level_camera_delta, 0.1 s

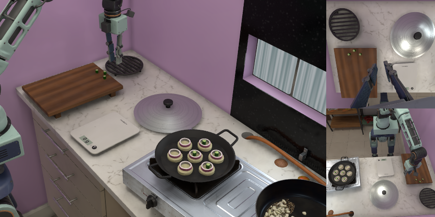R -176 893 1629, 1 100 0, 80 0 -60, 25. Base. Camera 1101, 1 57 82, 100 -2 0

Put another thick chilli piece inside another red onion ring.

R474515544500492501500 B500500500
